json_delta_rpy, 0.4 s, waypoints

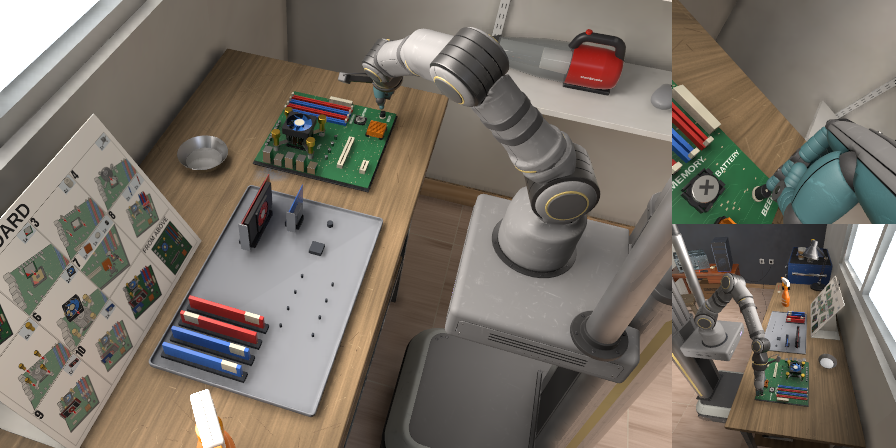R 419 -292 49, 0 0 -100, 1 -100 0, 0, tips 17 37 68, 14 40 105, 5 37 62. Base. Camera 207 797 926, 18 -63 -76, -95 -31 3

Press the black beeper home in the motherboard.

{"arm": {"position": {"x": -2.8, "y": -0.8, "z": -1.6}, "rotation": {"roll": 0.0, "pitch": 0.1, "yaw": 0.0}, "thumb": {"thumb_x": 0.0, "thumb_y": 0.1, "thumb_z": 0.1}, "index": {"index_x": -0.1, "index_y": -0.3, "index_z": 0.2}, "middle": {"middle_x": 0.0, "middle_y": 0.0, "middle_z": -0.1}}, "base": {"forward": -0.1, "left": 0.0, "turn_left": 0.0}}
